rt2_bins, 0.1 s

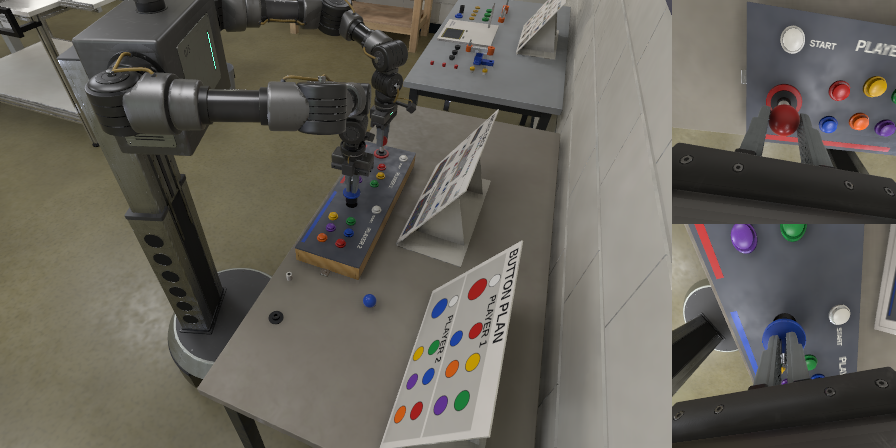R 502 -4 118, 0 0 -100, 96 -30 0, 8. L 590 260 115, 0 0 -100, -41 -91 0, 33. Base. Camera 540 -949 907, -7 71 -70, 100 8 -1

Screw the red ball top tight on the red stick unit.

0 128 128 128 128 128 128 254 128 128 127 128 128 86 255 128 128 128
